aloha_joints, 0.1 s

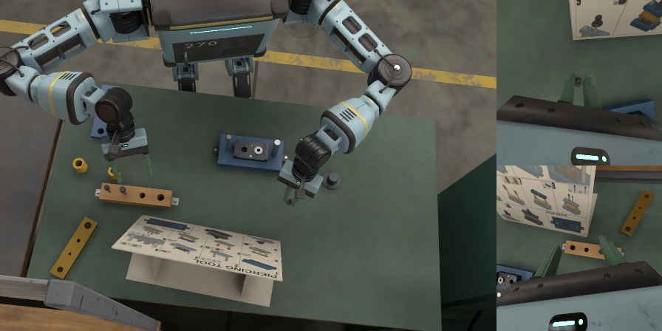R joints 101 69 -75 134 -117 80 61, 461 -279 1070, 58 5 -81, 8 -100 0, 71. L joints 102 38 -88 98 -105 69 24, 565 139 972, 30 -22 -93, -60 -80 -1, 17. Torso joints 467. Base. Camera 931 -120 2349, -33 11 -94, 16 99 5
[1.779, 0.667, -1.532, 1.703, -1.825, 1.197, 0.416, 0.15, 1.769, 1.210, -1.304, 2.347, -2.036, 1.393, 1.067, 0.65, 0.467, 0.000, 0.000, 0.000]

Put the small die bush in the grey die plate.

[1.793, 0.697, -1.538, 1.856, -1.753, 1.192, 0.258, 0.00, 1.771, 1.210, -1.303, 2.348, -2.035, 1.395, 1.067, 0.65, 0.466, 0.000, 0.000, 0.000]
